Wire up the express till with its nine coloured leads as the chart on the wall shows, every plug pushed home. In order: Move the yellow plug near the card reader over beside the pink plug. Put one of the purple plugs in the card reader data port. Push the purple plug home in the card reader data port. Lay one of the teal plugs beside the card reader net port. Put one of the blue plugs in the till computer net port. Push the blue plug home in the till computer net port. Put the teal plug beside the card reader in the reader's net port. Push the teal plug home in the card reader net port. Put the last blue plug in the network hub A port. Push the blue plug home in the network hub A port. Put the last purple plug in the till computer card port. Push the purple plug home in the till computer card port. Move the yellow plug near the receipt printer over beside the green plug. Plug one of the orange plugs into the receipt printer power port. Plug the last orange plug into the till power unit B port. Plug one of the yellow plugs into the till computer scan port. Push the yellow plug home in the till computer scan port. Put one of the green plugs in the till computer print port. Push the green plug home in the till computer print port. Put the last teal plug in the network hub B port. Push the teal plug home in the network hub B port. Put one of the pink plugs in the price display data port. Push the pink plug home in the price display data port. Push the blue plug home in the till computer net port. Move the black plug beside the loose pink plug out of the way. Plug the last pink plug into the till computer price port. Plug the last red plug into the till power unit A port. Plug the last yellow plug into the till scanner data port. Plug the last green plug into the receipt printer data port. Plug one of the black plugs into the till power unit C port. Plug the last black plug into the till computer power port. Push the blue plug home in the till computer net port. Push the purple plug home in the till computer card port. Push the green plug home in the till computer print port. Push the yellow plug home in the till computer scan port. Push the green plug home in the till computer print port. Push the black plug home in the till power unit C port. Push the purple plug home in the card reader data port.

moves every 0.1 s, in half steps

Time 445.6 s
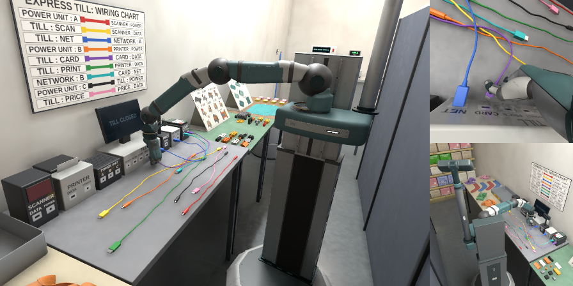C521 R433633532464580548549560437000t554552612i521545619m505537570e507525508

Rt499504499i499501500
Rt500502499
Rt490499503
Rt491496504
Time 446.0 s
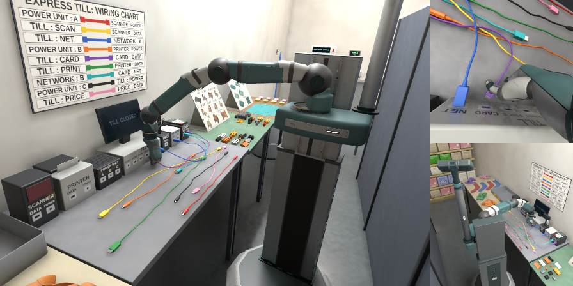C521 R433633532464580548549560437000t551552613i520546619m505537570e507525508

Rt491495504i501500500
Rt494496503i501499500
Rt496497502
Rt496499502i500498500
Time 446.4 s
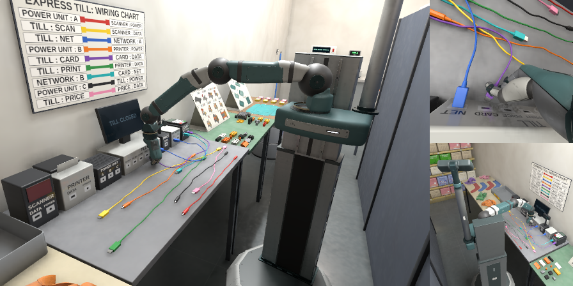C521 R433633532464580548549560437000t550549614i521545619m505537570e507525508

Rt496501501
Rt496502500
Rt496504500
Rt496505500i501500500
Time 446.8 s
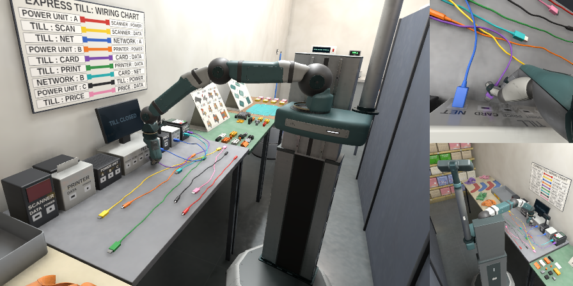C521 R433633532464580548549560437000t550550614i520545620m505537570e507525508

hold
hold
hold
hold
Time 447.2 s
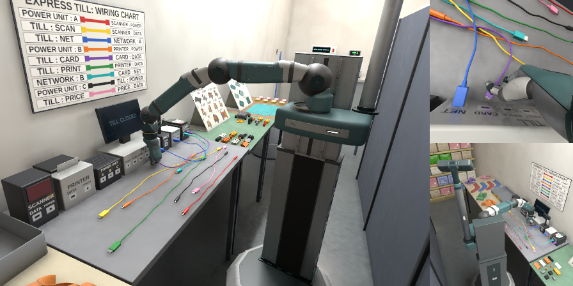C521 R433633532464580548549560437000t551551614i521545620m505537570e507525508

R500500502
R501492498
R505480495
R507472494
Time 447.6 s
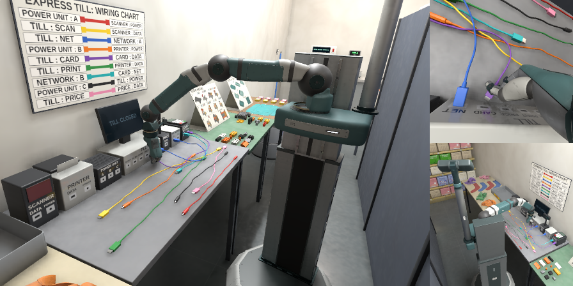C521 R433630531464580548549560437000t551551614i521545620m505537570e507522507

R503470497
R500482498
hold
R500500500
hold
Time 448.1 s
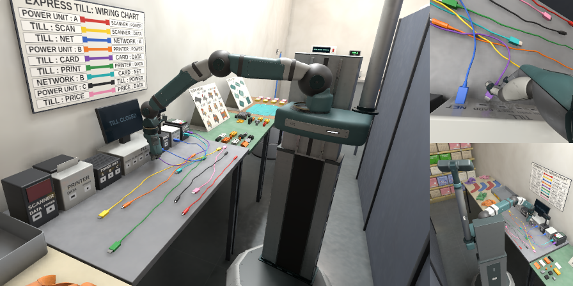C521 R433627531464580548549560437000t551551614i521545620m505537570e507518507

R502496501500498500500
R508486506500494500500
R516472513500488502500
R520466516500484502500
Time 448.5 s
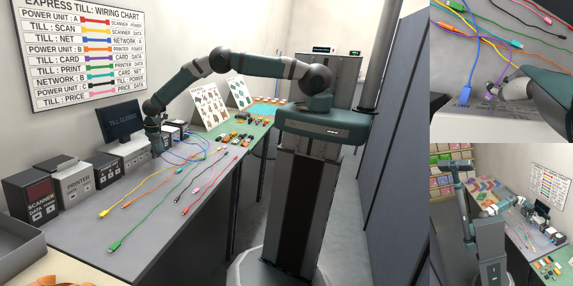C521 R435624532461580546552560439000t551551614i521545620m505537570e508513508

R519466518500482500500
R518476522500478498500
R518488531500474498500
R517496537500470500500
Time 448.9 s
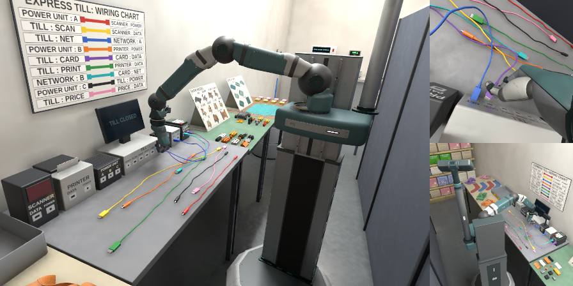C521 R439619537454580539561560448000t551551614i521545620m505537570e510505511

R515502535500470500500
R507506527500480500500
R500510516500490500500
R498508507500496500500
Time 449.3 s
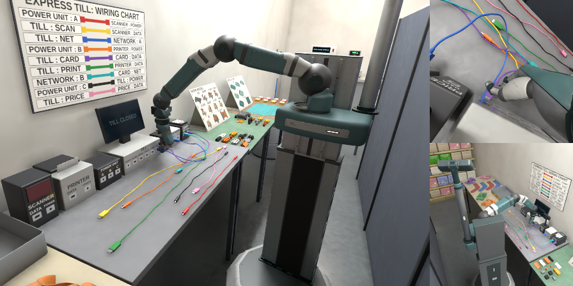C521 R440620542449580532568560458000t551551614i521545620m505537570e511505515

hold
hold
hold
R498504500
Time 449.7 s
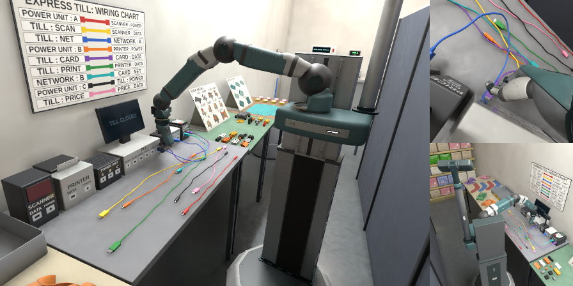C521 R440621543448580531568560459000t551551614i521545620m505537570e511506515

R498506500
R498504500
hold
hold
Rt499500500i499501500
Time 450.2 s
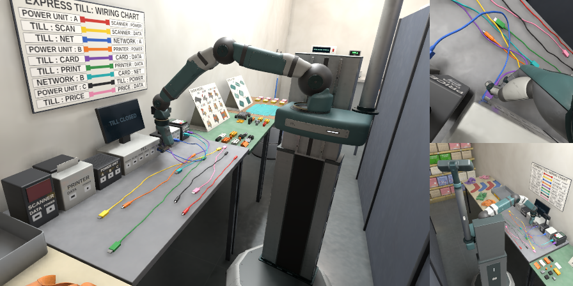C521 R440622543448580531568560459000t551551614i521545620m505537570e511506515

Rt500498501
Rt500496501i500503500
Rt500495501i500503500
Rt500495501
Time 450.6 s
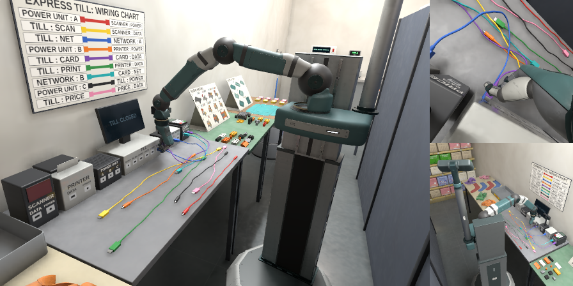C521 R440622543448580531568560459000t552547615i521547619m505537570e511507515

Rt500498501
Rt500503499i500498500
Rt499507498i500496499
Rt499508498
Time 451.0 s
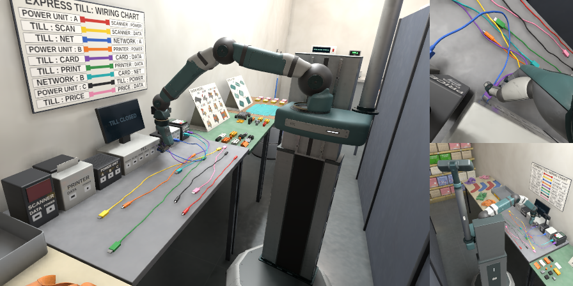C521 R440622543448580531568560459000t552548615i520546620m505537570e511507515

Rt499509497i500496499
Rt499508497
Rt499504499
Rt500499500i500501501
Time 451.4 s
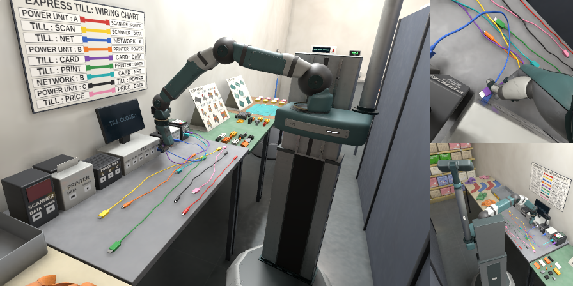C521 R440622543448580531568560459000t553556612i520542618m505537570e511507515

Rt500495502i500505502
R500504500i500506503
R500506500
Ri500500499
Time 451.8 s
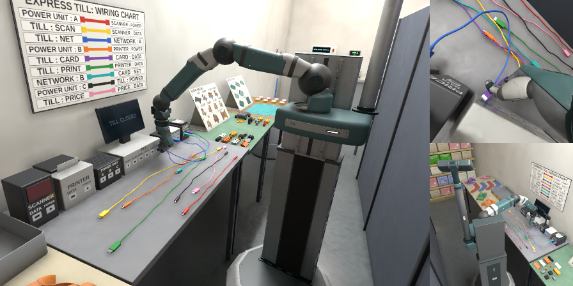C521 R440622543448580531568560459000t553552613i520547621m505537570e511507515

Rt500497501i500499499
Rt500496501
Rt501495501i500498499
Rt500497501
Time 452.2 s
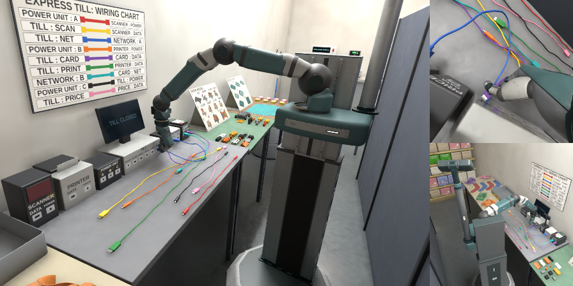C521 R440622543448580531568560459000t554548614i520545619m505537570e511507515

R500500498500500502500t500499500i500498498
R500500498501502506500t500503499i500499499
R498500500501502506500t499506498i501500500
R498500500501502506500t499509497i501501501
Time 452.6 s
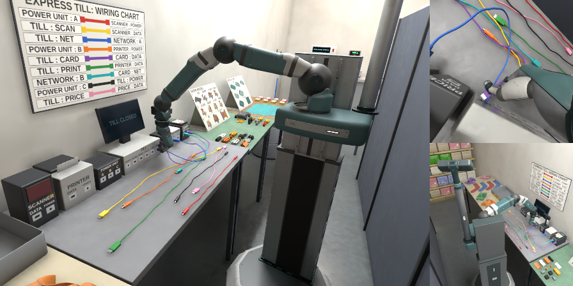C521 R440622543446578532566563459000t554550613i521544618m505537570e511506515

R500502500501502506500t498509497
R500502500501502506500
R500502500501502506500
R500502500501502506500
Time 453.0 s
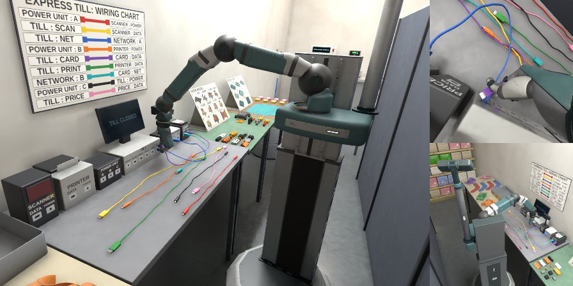C521 R439623543443575534562566458000t554557610i521544619m505537570e511504514

R500500500501502506500
R500502500501502506500
R498502500502502508500
R500502500501502506500
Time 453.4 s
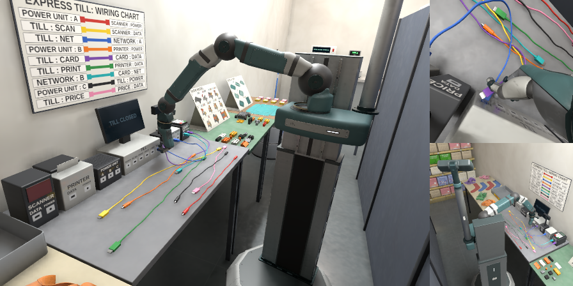C521 R439622543441572536559569458000t554558610i521544619m505537570e512503514

R500502500501502504500
hold
hold
Rt490494505i500502501
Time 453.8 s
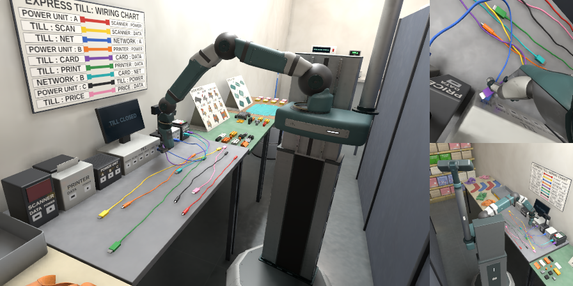C521 R439622543440571537557570458000t554558610i521544619m505537570e512502514

Rt490493506i500503502
hold
Rt492493504i500503502
Rt494494504i499503502
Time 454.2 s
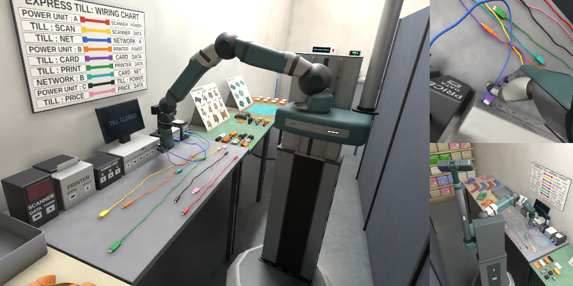C521 R440622543440571537557570458000t550551614i521545620m505537570e512502514

Rt495494503
Rt495498502i499502501
hold
hold
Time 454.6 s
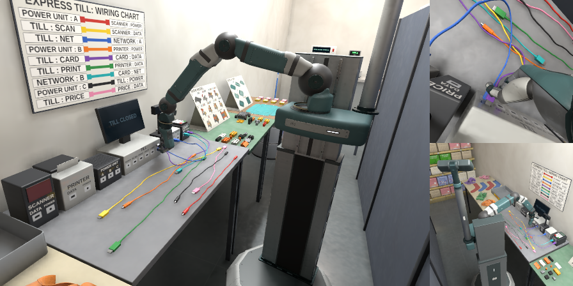C521 R440622543440571537557570458000t549549614i520546621m505537570e512502514

R500494498
R503490497
R503492497
hold
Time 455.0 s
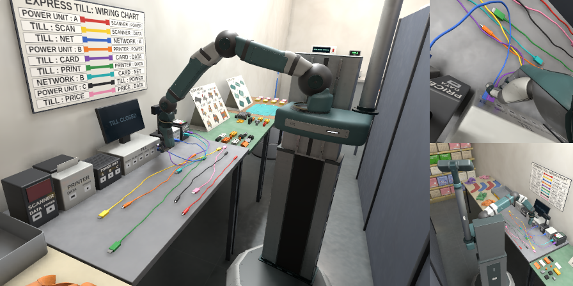C521 R440621542440571537557570458000t548548614i519548621m505537570e512500514

hold
hold
R498498492498500492500
R496496484495500487500
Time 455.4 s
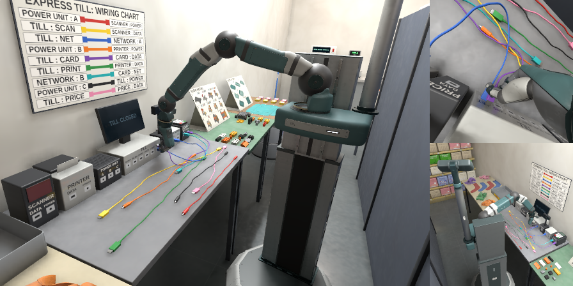C521 R440621541442573536560568457000t548548614i519548621m505537570e512501514

R495496479496502484500
R495498479496502483500
R495504481496502484500
R494508483497502486500
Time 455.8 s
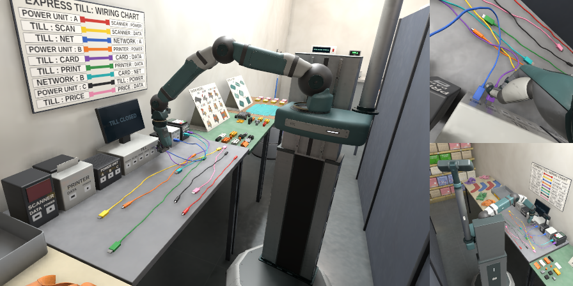C521 R439621537452581534566559454000t548548614i519548621m505537570e510506512

R494514485497502486500
R493518487497500488500
R493520487498500490500
R493518489498502490500
